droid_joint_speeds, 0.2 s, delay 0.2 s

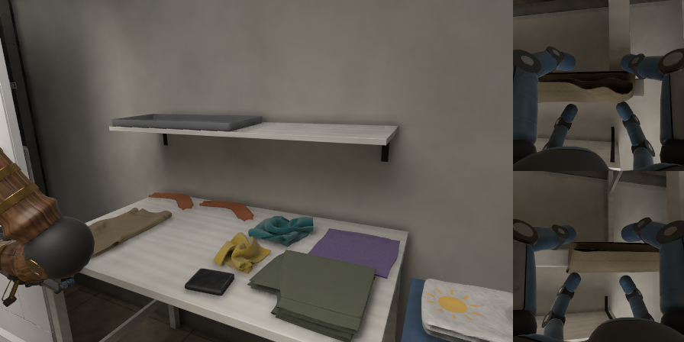R joints 60 38 -146 112 -34 -75 46, 471 -4 -8, 78 14 -60, 30 77 56, 100, tips 0 -55 179, 55 0 179, 0 65 179, -56 0 179. L joints -54 -40 16 119 -31 -39 10, 470 179 -9, 79 -11 -61, -33 76 -56, 99, tips 0 54 179, 55 0 179, 0 -64 179, -56 0 179. Torso joints 459. Base. Camera -103 -1020 545, 85 46 -25, 47 -88 -3

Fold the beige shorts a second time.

[0.00, 0.00, 0.01, 0.02, 0.01, -0.01, -0.02, 0.52, 0.000, 0.012, 0.000, -0.015, 0.000, 0.000, 0.000, 0.000, 0.000, 0.012, 0.000, 0.000, -0.01, 0.00, 0.01, 0.01, 0.02, -0.02, -0.01, 0.53, 0.000, -0.016, 0.000, -0.014, 0.000, 0.000, 0.000, 0.000, 0.000, 0.015, 0.000, 0.000, 0.000, 0.000, 0.000, 0.00]
